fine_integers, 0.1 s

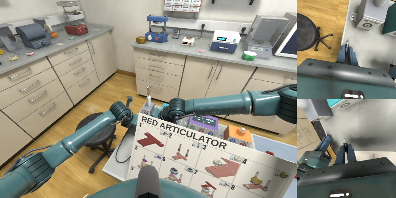R 464 -21 68, 23 38 -90, -40 -80 -44, 10. L 535 78 23, 41 -18 -89, -40 -92 -1, 11. Base. Head 0 42. Camera 113 0 576, 74 0 -67, 0 -100 0
46439,-2138,6760,-26221,6231,-1863,1043,53504,7789,2253,29090,-6134,6926,1061,0,0,0,-3,7344

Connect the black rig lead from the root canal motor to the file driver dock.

46670,-2892,5930,-26401,6160,-2846,0,53236,7237,4801,28718,-5860,6618,31,-8,-11,0,4,7343
